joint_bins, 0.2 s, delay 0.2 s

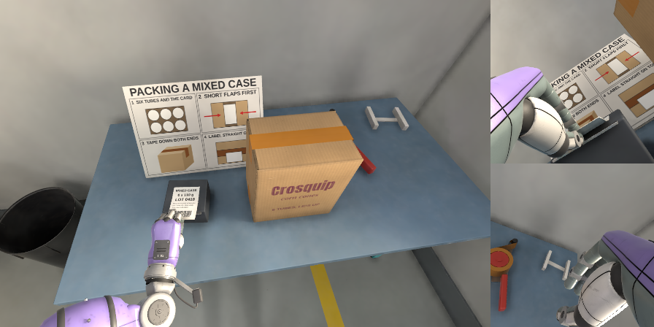R joints 124 76 -90 90 80 -71 23, 524 -444 463, 0 0 -100, 99 -13 0, 24, tips 15 28 125, 21 66 125, 5 66 125, -12 67 122. L joints 16 43 -65 98 95 70 -56, 384 190 92, 80 7 -60, -60 -5 -80, 0, tips 15 -41 124, 16 -53 125, 6 -44 69, -10 -41 61. Torso joints 491. Base. Head 3 52. Camera 129 4 661, 61 3 -79, 5 -100 0

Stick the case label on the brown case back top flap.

115 125 128 145 125 142 133 62 128 128 128 128 128 128 128 128 128 128 128 128 123 140 135 162 139 130 105 0 128 128 128 128 128 128 128 128 127 128 127 127 128 128 128 128 128 128
